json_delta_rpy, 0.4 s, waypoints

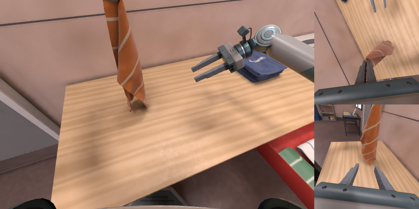R 599 -174 1086, 0 82 -57, 100 0 0, 61. L 612 126 1354, 47 0 -88, -88 0 -47, 3. Base. Head 0 50. Camera 133 -1 1433, 64 0 -77, 0 -100 0

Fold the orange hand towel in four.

{"right": {"position": {"x": -0.2, "y": 1.6, "z": 1.4}}, "left": {"position": {"x": -0.5, "y": 1.7, "z": 0.2}, "grip": 0.05}, "base": {"forward": 0.0, "left": 0.1, "turn_left": 0.0}}
